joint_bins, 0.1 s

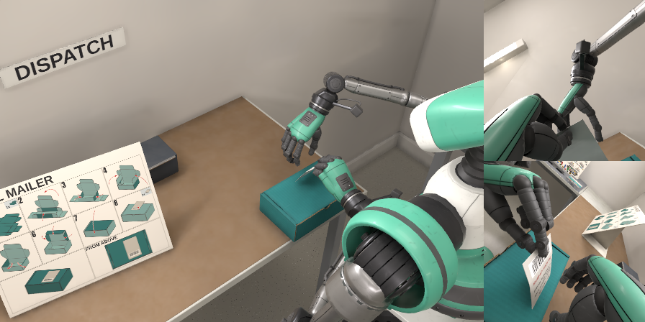R joints 62 37 -58 89 93 -75 -49, 487 -76 132, -1 0 -100, 0 100 0, 45, tips 15 18 125, 21 77 126, 4 78 126, -12 77 122, -28 79 109. L joints 18 24 -71 121 109 66 -92, 406 -58 170, 85 -23 -48, -50 -2 -87, 0, tips 17 -46 121, 16 -55 126, 7 -45 62, -10 -43 56, -22 -42 51. Torso joints 327. Base. Camera -209 762 1137, 54 -48 -69, -65 -76 1

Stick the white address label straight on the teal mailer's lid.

130 127 129 125 129 127 128 105 127 124 129 128 128 128 128 125 128 128 128 128 128 128 128 130 127 130 125 131 127 125 0 128 128 128 128 128 128 128 128 128 128 128 128 128 128 128 128 128 128 128
